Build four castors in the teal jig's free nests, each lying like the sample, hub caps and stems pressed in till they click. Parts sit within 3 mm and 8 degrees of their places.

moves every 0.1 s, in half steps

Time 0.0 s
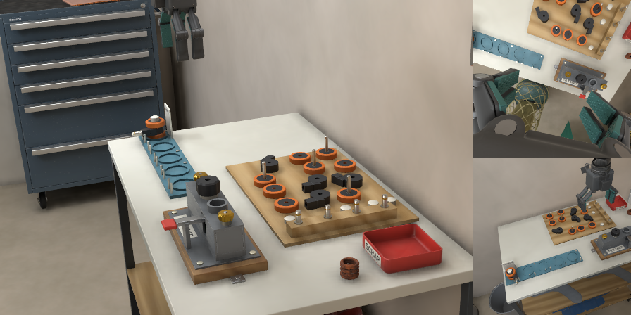C522 R468584610501600500531500405112e412493509

hold
R500496500
R500488500e500488500
R498476500e500474500
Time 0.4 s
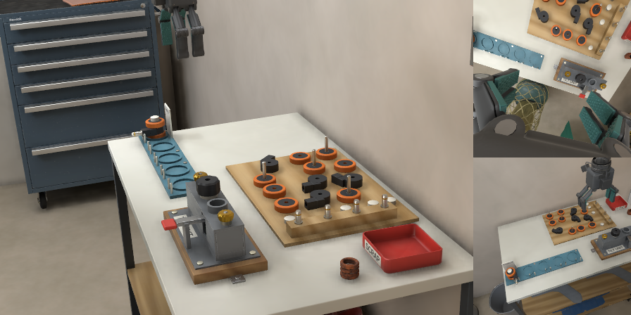C522 R468582610501600500531500405112e412493509

R498466502e502464502
R498456502e500458500
R500448500e496454501
R500448500e496456501
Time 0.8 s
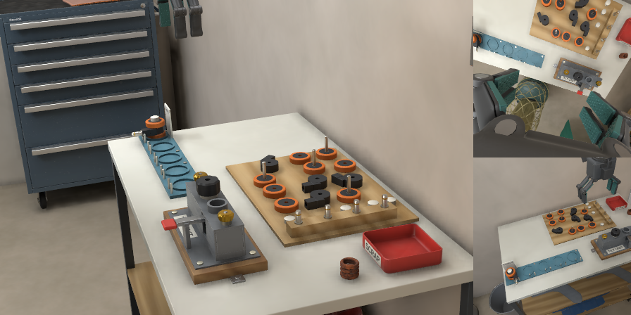C522 R468572610501600500531500405112e412484509

R498454500e500460500
R498460500e500460500
R500460500e500458500
R500458502e500458502
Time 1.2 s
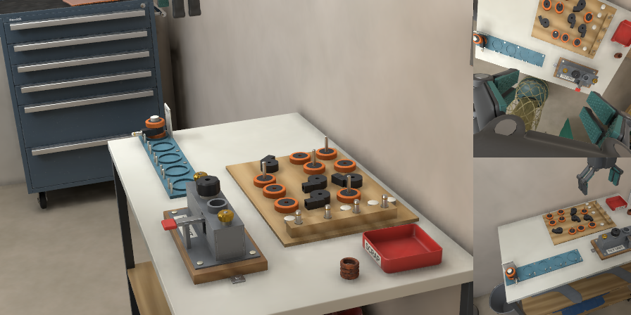C522 R468563610501600500531500405112e412474509

R500460502e502460502
R498462500e502460500
R500458500e500458500
R500456500e500458500
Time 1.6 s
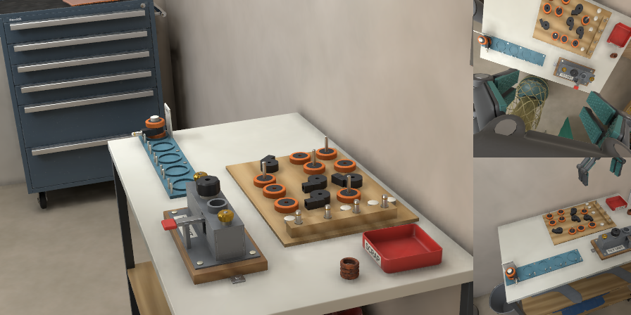C522 R468554610501600500531500405112e412465509

R498460500e500460500
R498460502e500460500
R500460502e500460500
R500460500e500460500
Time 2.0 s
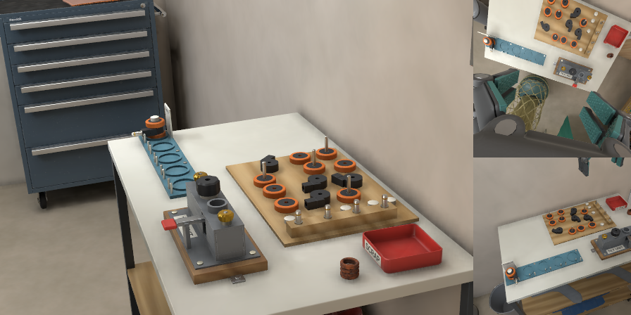C522 R468545610501600500531500405112e412456509

R500462500e500460500
R498470500e504462501
R498480502e504472501
hold
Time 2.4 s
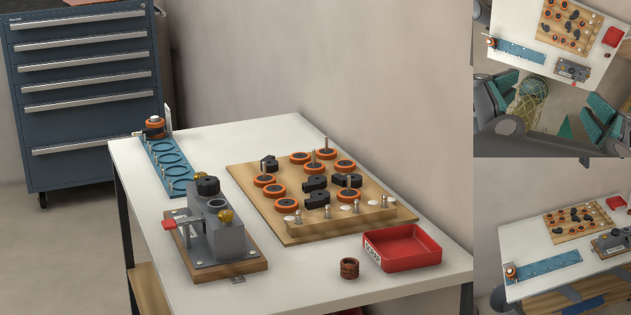C522 R468539610501600500531500405112e412449509

hold
hold
hold
hold
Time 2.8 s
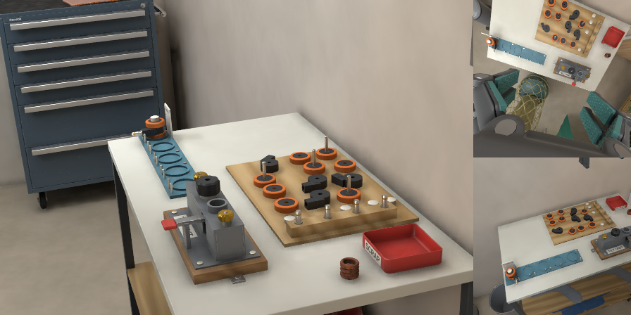C522 R468539610501600500531500405112e412449509

R509518504500500500460
R518542509500500500460
R529568515500502500460
R537584522500502500460e547526536
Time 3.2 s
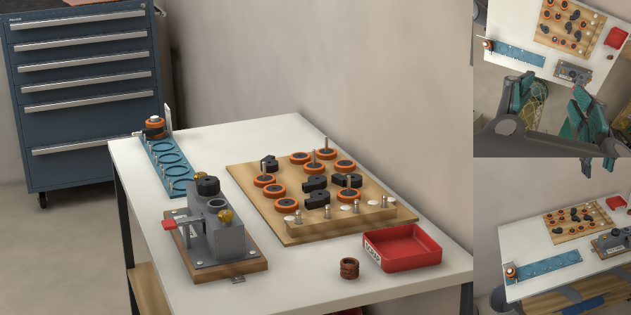C522 R472550613500600500530500405066e417451513

R539594523500500500460e556536540
R541596523500500500469e555538543
R543596522e553538545
R543598522500502498500e552542547
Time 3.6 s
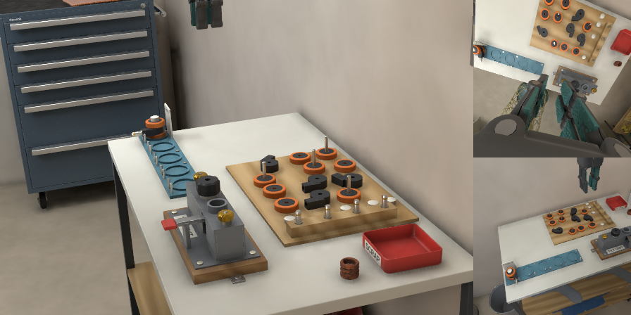C522 R482572618500600500530500405027e429459523

R543598522e549544546
R541598523e549548546
R543598522502502500500e549552546
R541598523e547556546
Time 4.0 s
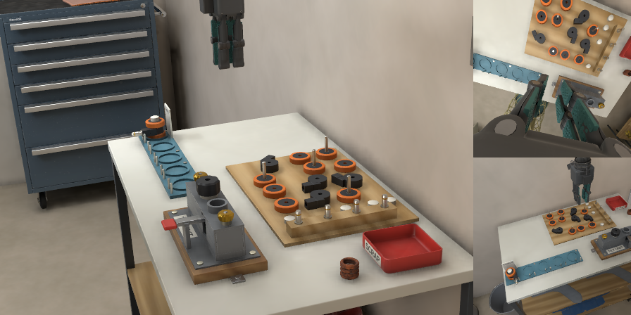C522 R491593622499600500528500404027e440470533

R541598523e545560546
R543596522e543562547
R543596522500502498500e539564548
R541596523e537568546
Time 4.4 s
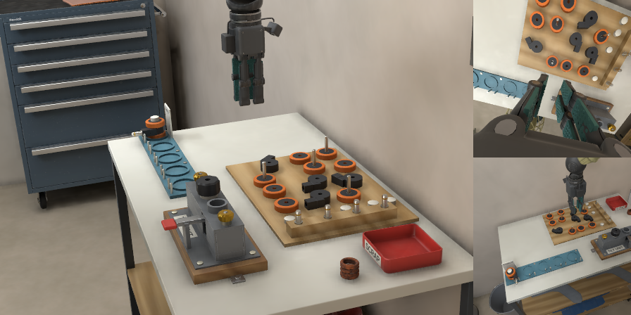C522 R501615627499600499528500404027e450484544

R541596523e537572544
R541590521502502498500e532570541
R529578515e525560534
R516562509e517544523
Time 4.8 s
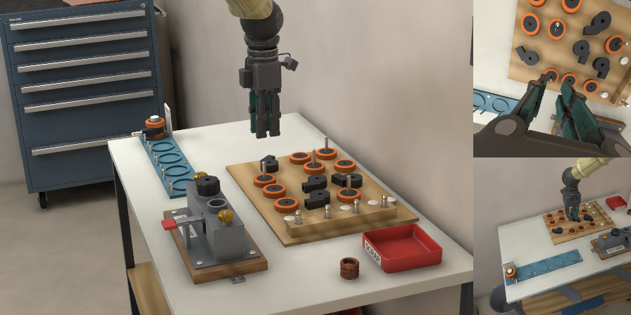C522 R508633631499600500527500404027e457499553

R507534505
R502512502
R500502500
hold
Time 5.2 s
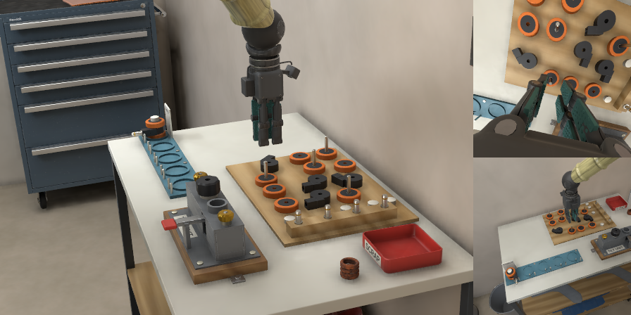C522 R509637631500600500527500404027e459502554

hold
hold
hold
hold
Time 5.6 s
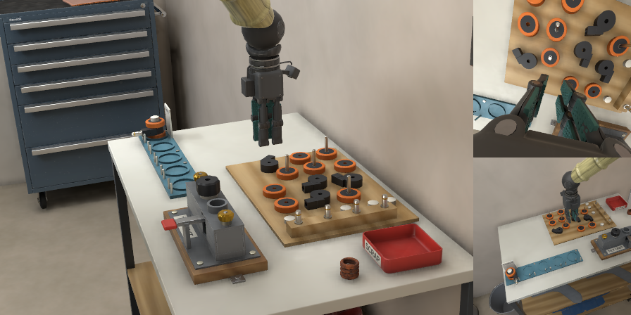C522 R509637631500600500527500404027e459502554

hold
R512508510
R526518520
R540528527
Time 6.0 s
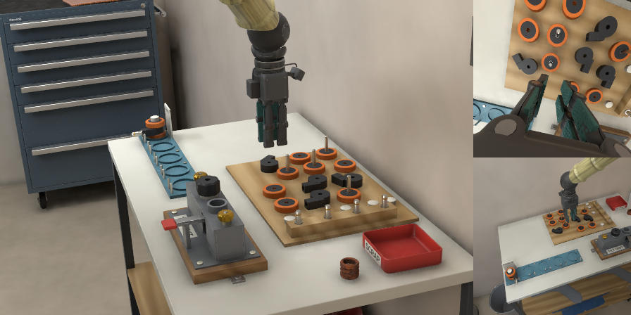C522 R513639634500600500527500404027e459505557

R548532530
R544530530e512554530
R535522524e508544523
R521514514e505528513
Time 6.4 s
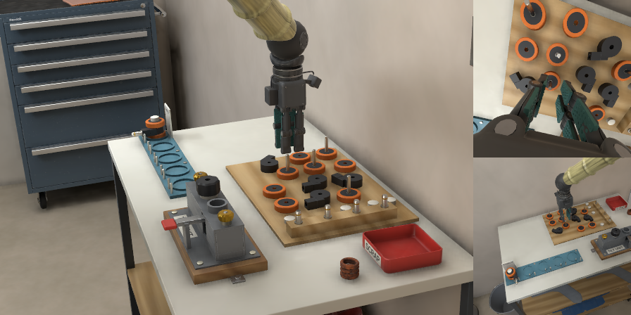C522 R522645639500600500527500404027e462516563

R509504506e501508506
R502500502
R500498502
R500500502500498500500
